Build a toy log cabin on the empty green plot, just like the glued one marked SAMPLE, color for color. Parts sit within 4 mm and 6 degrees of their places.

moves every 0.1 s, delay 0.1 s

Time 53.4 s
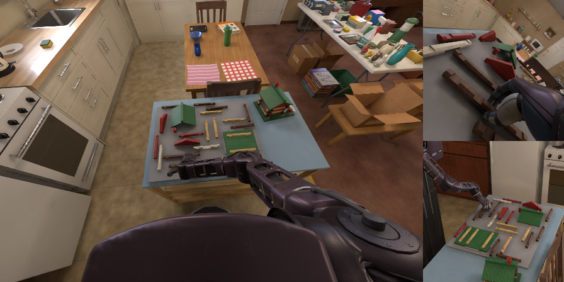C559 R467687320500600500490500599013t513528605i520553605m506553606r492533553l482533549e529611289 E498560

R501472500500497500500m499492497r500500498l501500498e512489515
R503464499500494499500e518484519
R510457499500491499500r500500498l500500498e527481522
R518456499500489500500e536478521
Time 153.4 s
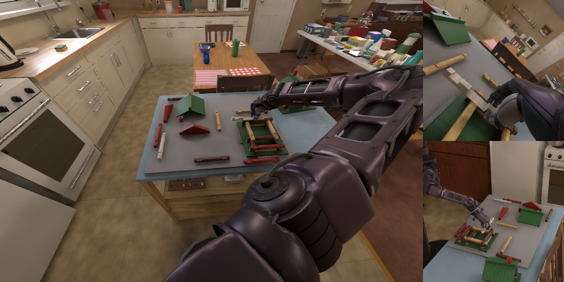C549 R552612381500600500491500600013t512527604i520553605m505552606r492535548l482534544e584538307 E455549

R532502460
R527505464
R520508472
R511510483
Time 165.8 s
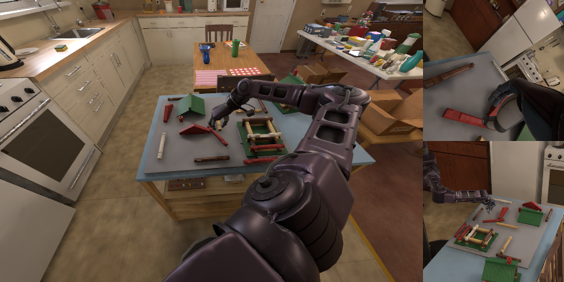C549 R504611364497599513403500475026t513520604i520559605m505559605r491533555l482533550e574556322 E455549

R453500483498494500500
R464499486
R475499490499498500500
R487499494
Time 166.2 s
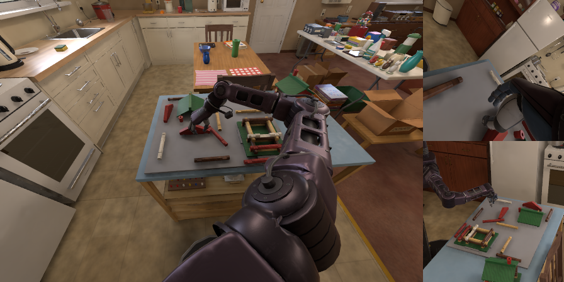C549 R485611358496599510405500467026t513520604i520559605m505559605r491533555l482533550e563567328 E455549

hold
R499500499
hold
hold
hold
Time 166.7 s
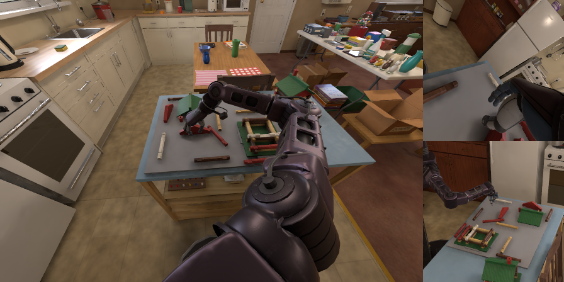C549 R482611357496599510406500467026t513520604i520559605m505559605r491533555l482533550e561569329 E455549

hold
hold
R499500499
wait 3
B499497500
B496491500
B493482500
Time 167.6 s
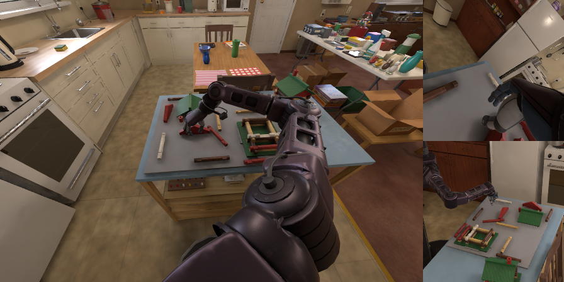C549 R482611357496599510406500467026t513520604i520559605m505559605r491533555l482533550e561569329 E455549

B489473500
B486464500
B483458500
B481452500
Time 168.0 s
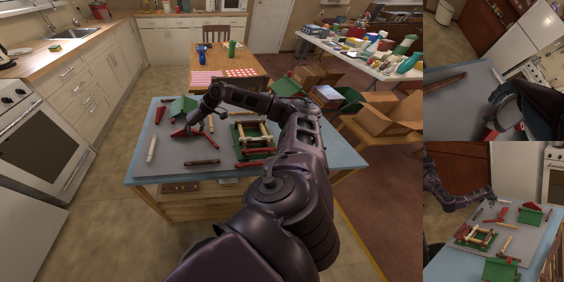C549 R482611357496599510406500467026t513520604i520559605m505559605r491533555l482533550e559569328 E455549

B479448500
B478444500
B476441500
B476440500
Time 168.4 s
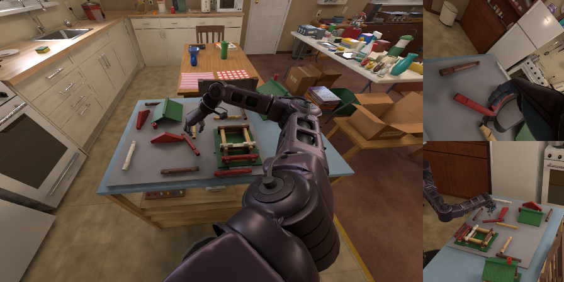C549 R482611357496599510406500467026t513520604i520559605m505559605r491533555l482533550e558569328 E455549

B476440500
B477441501
B478445501
B480450500
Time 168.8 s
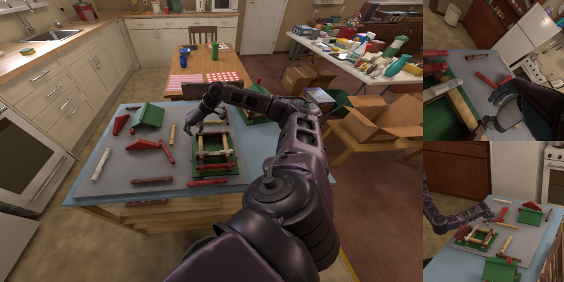C549 R481611356496599510406499467026t513520604i520559605m505559605r491533555l482533550e558569328 E455549

B482455500
B485462500
B488469500
B490476500
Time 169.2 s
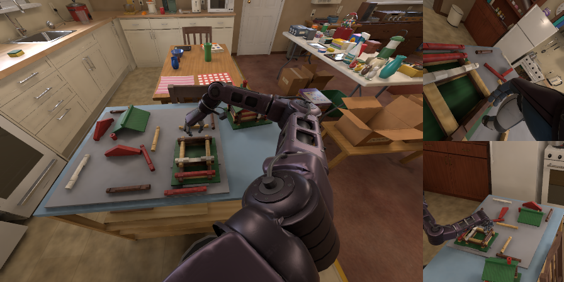C549 R481611356496599510406499467026t513520604i520559605m505559605r491533555l482533550e558569328 E455549

B494485500
hold
hold
hold
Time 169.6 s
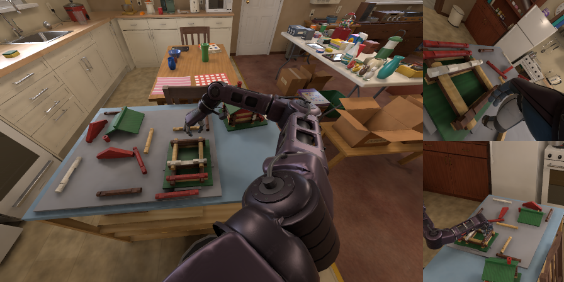C549 R481611356496599510406499467026t513520604i520559605m505559605r491533555l482533550e560569329 E455549

hold
hold
R493500497
R483499493500499500500
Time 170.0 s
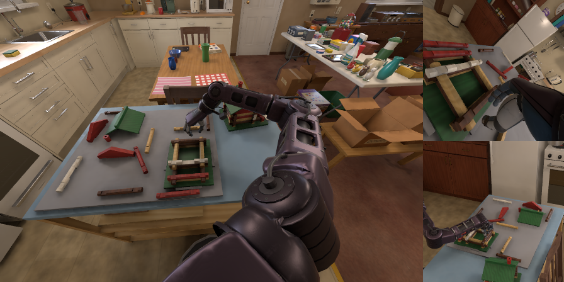C549 R481611357496599510406500467026t513520604i520559605m505559605r491533555l482533550e561569329 E455549

R470499488499497500500
R460499485498495499500
R453500483498494499500
R450500482498494499500
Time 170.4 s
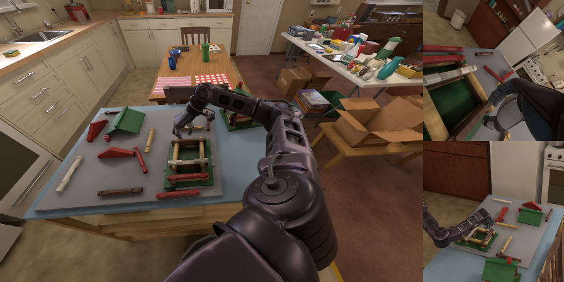C549 R468611352496600508407500462026t513520604i520559605m505559605r491533555l482533550e552574332 E455549

R450500481498494499500e454506510
R450499481498493499500e454501508
R450499481498493499500e453497506
R450501481498493499500e451496503
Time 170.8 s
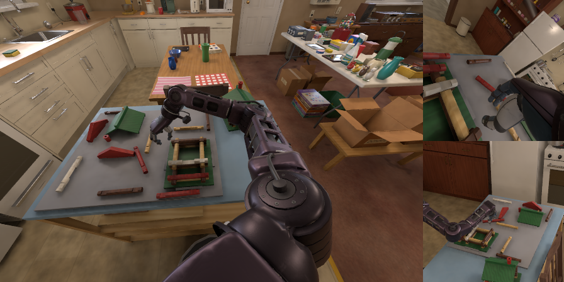C549 R448611344498600504411500454026t513520604i520559605m505559605r491533555l482533550e533577336 E455549

R450504482498493499500e450498499
R452509482498494499500e450498496
R460516484499495499500e460501493
R470520488499497500500e471504492
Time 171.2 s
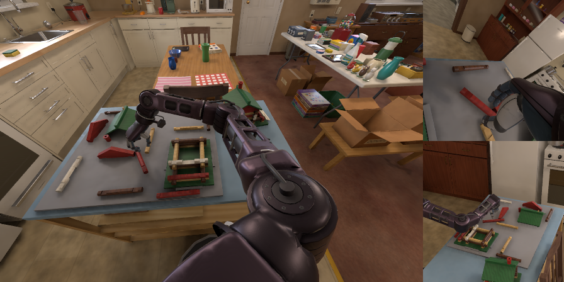C549 R428614337500600500416500446026t513520604i520559605m505559605r491533555l482533550e512576336 E455549

R483520493
R493515497
R499508498
hold
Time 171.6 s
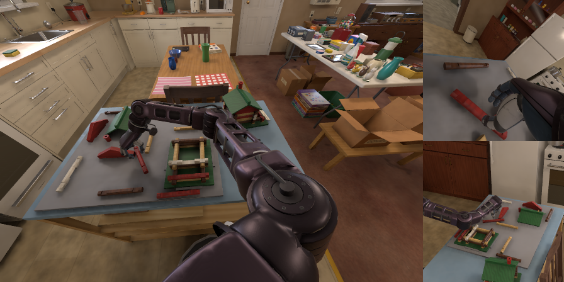C549 R422622335500600499417500444026t513520604i520559605m505559605r491533555l482533550e503578333 E455549

R500500499501500500500
hold
hold
R500503499
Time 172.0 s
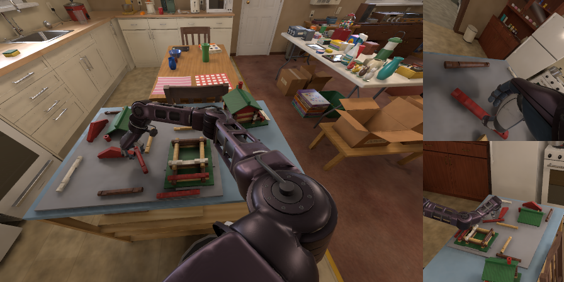C549 R422622335500600500417500444026t513520604i520559605m505559605r491533555l482533550e503579333 E455549

R500507499500499500500
R500513498
R500515498
R500515499
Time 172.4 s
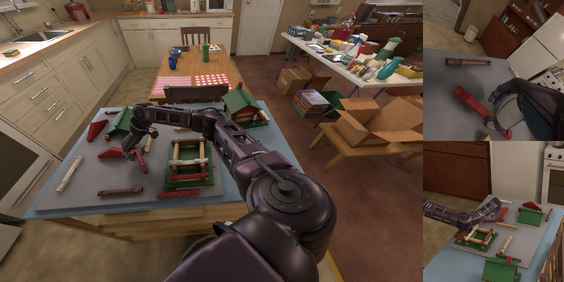C549 R422626335500600500418500443026t513520604i520559605m505559605r491533555l482533550e503580332 E455549

R500511499
R500506499
hold
hold
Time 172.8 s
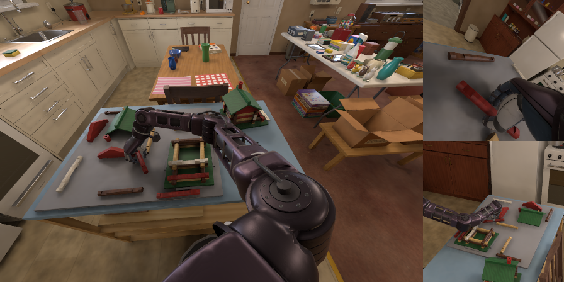C549 R422630335500600500418500443026t513520604i520559605m505559605r491533555l482533550e503583331 E455549

R500499498t500505500i500495500m500494500
Rm500490500
Rt500505500i500494500m500495500
Rt500504500i500494500m500495500
Rt500501499i500499499m500498499
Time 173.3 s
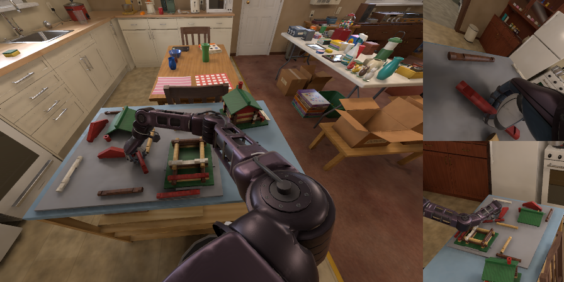C549 R422630335500600500418500443017t513524604i520554606m505553606r491533555l482533550e503583331 E455549

Rt501506498i500498498m500496498r500500499l500500499
Rt501512496i499496498m500494497r500500497l500500498
Rt501513496i499495498l501500498
R500498499i499495499l501500498
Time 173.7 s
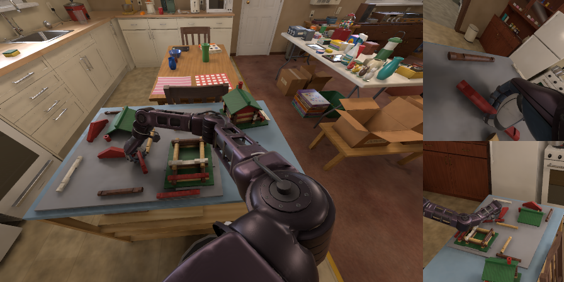C549 R422630335500600500418500443014t513525604i520552605m505551605r491534554l482533549e503583331 E455549

R500492499m500494498r500500498l501500498
R500484499r500500498
R504474499500503500500r500500498l500500498
R510467499500507500500
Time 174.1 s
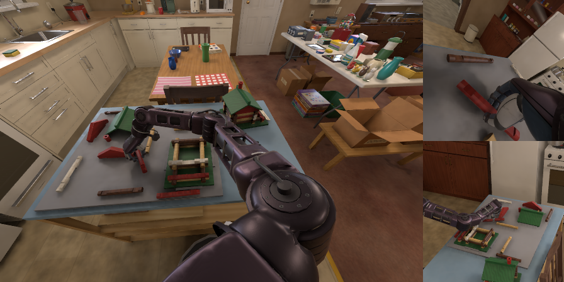C549 R422627335500600500418500443014t513526604i520552605m506552605r492533551l483533547e503581332 E455549

R522467501500512500500r500500498l500500498
R534473502500515500500e545485512
R542483502500517500500
R546491502500517500500m499493497r500501499l500501499
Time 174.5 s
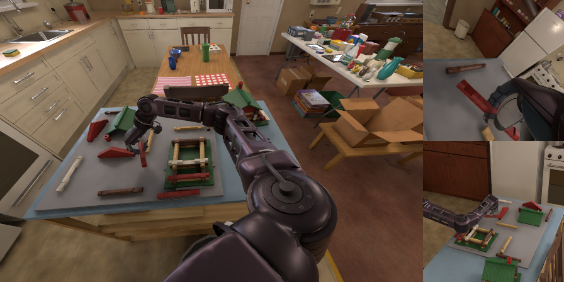C549 R430615336500600500410500456014t513526604i520552605m506552605r492533549l482533544e515576336 E455549

R547496502500517500500
R546498502500517500500
R542500501499514499500
R536501501499511499500t500511497m500494497r500501499l500501499
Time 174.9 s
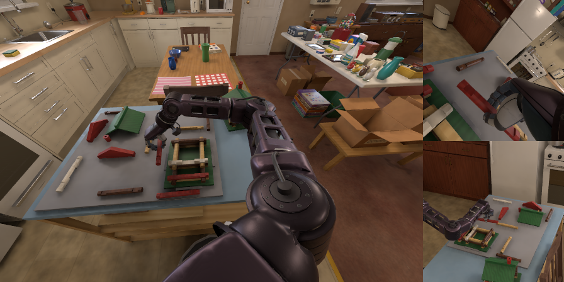C549 R449612337499600501402499480014t513526604i520552605m505551605r492534548l482534544e537572337 E455549

R525502501500507500500
R515503500
R507502500500501499500
R502501499499500499500
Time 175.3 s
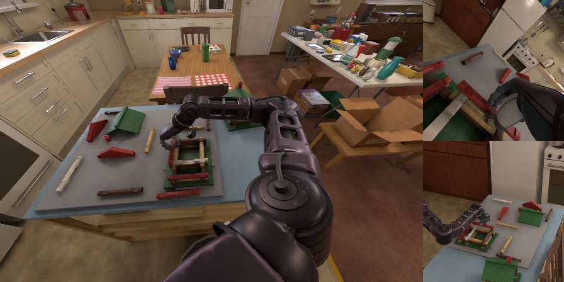C549 R460613338499600501400499491014t513525604i520552605m505551605r492535547l482535543e549570334 E455549

Rr500501499
hold
hold
R499504500499498498500
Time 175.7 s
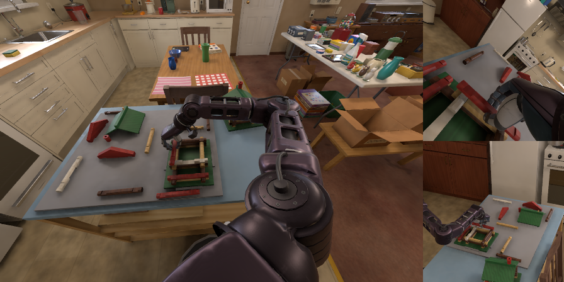C549 R461614338500600500400500491014t513525604i520552605m505551605r492536547l482535543e550570334 E455549

R499508501499497496500
R499509500
R499507499500499499500
R500505499
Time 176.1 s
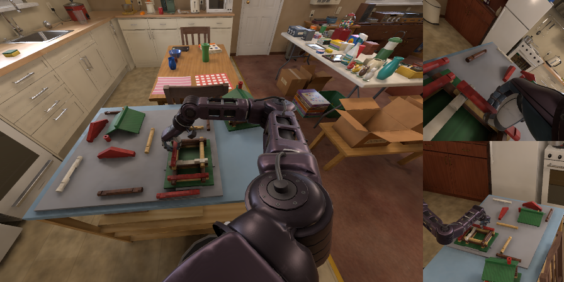C549 R461617338504600499401504488014t513525604i520552605m505551605r492536547l482535543e548571334 E455549

R500503499
R499502499
hold
hold
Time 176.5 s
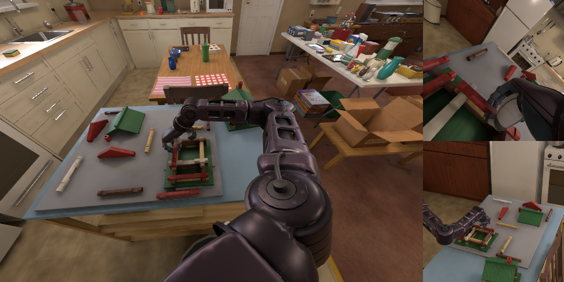C549 R461618338504600499401504488014t513525604i520552605m505551605r492536547l482535543e548572334 E455549

hold
Rt500506499i500498500m500497499
Rt501500500i500499500m500499500
Rt500498500i500502500m500502500
Rt500496500i500504500m500504500
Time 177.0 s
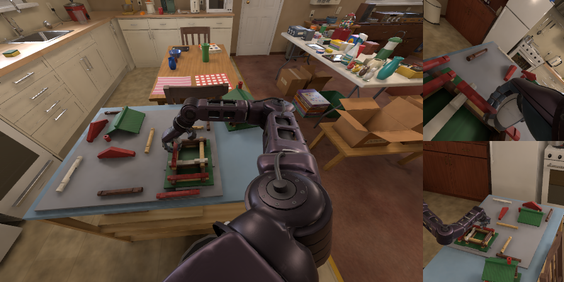C549 R461618338504600499401503488016t513524604i520552605m505552605r492536547l482535543e547572334 E455549

Ri500504500m500504500
Ri500503500m500505500r500500501l500500501
Ri500502500r500500503l500499503
Ri500502500r500497504
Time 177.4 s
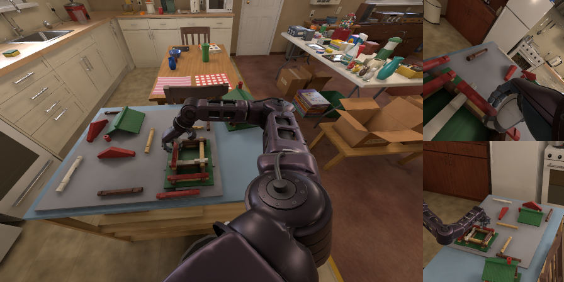C549 R461618338504600499401504488024t513521604i520557605m505557605r492536547l481535543e547572334 E455549

R500495499r500498505l501498504
R500487499r500500503l500500503
R501481494500497500500r500500503
R504480485500492500500r500500503l500500501
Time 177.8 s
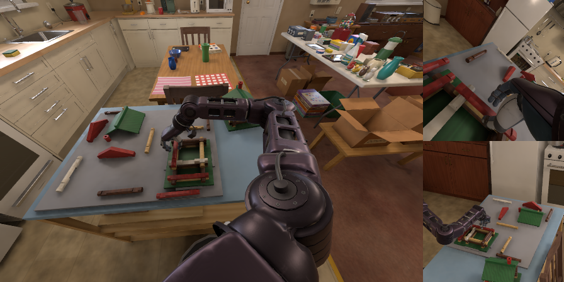C549 R461615338504600499401503488025t513520604i520558605m505558605r492534552l482534548e548571334 E455549

R505484480500487500500t500503500i500499500m500499500l501499502
R505490480500484500500t500507499i500496499m500497499r499500500l501499501
R504495482500482500500t500502500i500499500m500499500r500500501l500500501
R504497482500481500500t500506498i500497499m500497499r500500499l500500499
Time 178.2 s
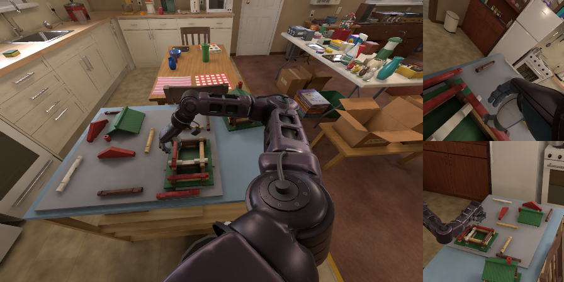C549 R463609331504600500405503469019t513524604i520556605m505556605r492534555l482533549e548569335 E455549

R505498482500480500500t500497501i500501501m500500501r500500501l500500501
R505499482499480501500
R505500482499481501500
R504500482500481500500e495499502
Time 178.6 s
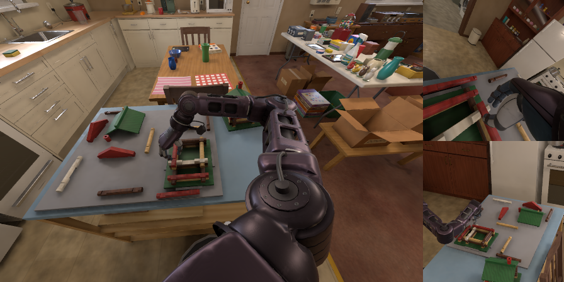C549 R465609324502600500417502444021t513523605i520557606m505556605r492534556l482533550e548570335 E455549

R504499482500481500500
R504499482500481500500
R505500482500481500500
R505501482500481500500e494498502
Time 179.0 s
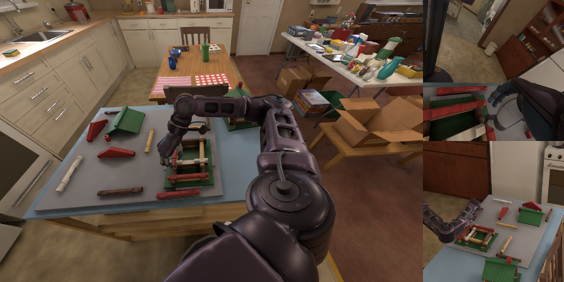C549 R467608317502600501435502424022t513522605i520557606m505556606r492534556l482533550e545570335 E455549

R505501483499481500500e492493503
R504501483499481500500e491492504
R504503483500481500500e490493504
R504504482500481500500e489496503
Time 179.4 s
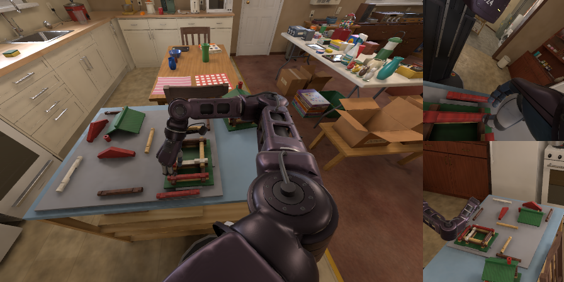C549 R469609310501600501459501409022t513522605i520557606m505556606r492534556l482533550e542568337 E455549

R504504483499481500500e489495503
R505506483499481500500e488494503
R504508485500481500500e487495503
R504509485500481500500e486496503
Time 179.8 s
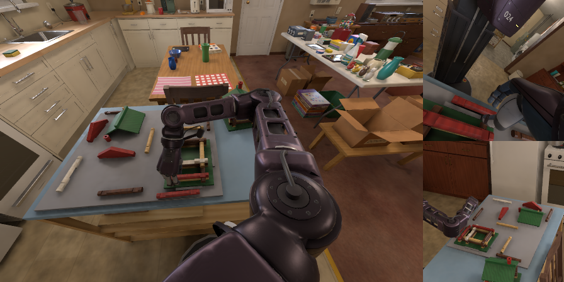C549 R471612304500600501484501401022t513522605i520557606m505556606r492534556l482533550e537566338 E455549

R503513487500482500500e485499502
R503517488499484500500e487498502
R502518491499489500500e488498501
R501517494500494500500e492497501
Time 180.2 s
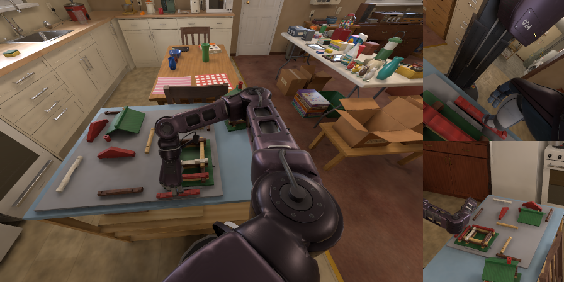C549 R473618299500600500509500400022t513522605i520557606m505556606r492534556l482533550e531565339 E455549

R500512497e497497501
hold
R500501499
hold
